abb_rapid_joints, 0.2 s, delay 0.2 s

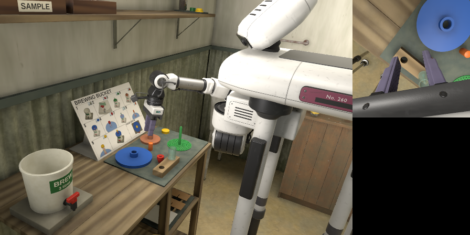R joints 78 96 -73 129 -74 90 -2, 607 -47 203, 8 14 -99, 82 -57 -1, 38. Torso joints 631. Base. Camera -4 817 722, 45 -80 -39, -85 -51 8
MoveAbsJ [77.5,95.9,-73.4,128.8,-74.0,89.9,-1.6], vmax, fine, tool0;
g_MoveTo 37.8;
Set_torso [630.5];
Set_base [0.0,0.0,0.0];

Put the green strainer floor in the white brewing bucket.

MoveAbsJ [86.0,93.7,-73.0,121.5,-74.5,97.4,-29.8], vmax, fine, tool0;
Set_base [-0.1,-0.1,0.0];
